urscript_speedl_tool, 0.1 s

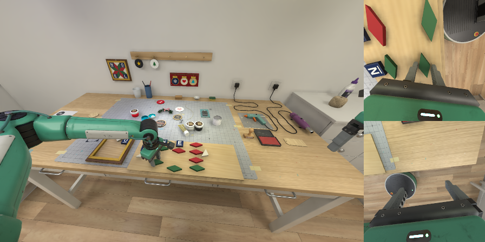R 536 297 249, 0 100 0, 100 0 -3, 110. L -132 531 362, 0 100 1, -43 1 -90, 36. Base. Camera 559, 0 61 79, 100 0 0

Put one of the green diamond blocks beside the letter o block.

speedl(in_tool([0.000, 0.000, 0.000, 0.00, 0.00, 0.00]), a=5) # right
rq_move(0) # right
speedl(in_tool([-0.002, 0.000, 0.005, -0.02, -0.01, 0.00]), a=5) # left
rq_move(200) # left
set_base([0.000, 0.000, 0.00])
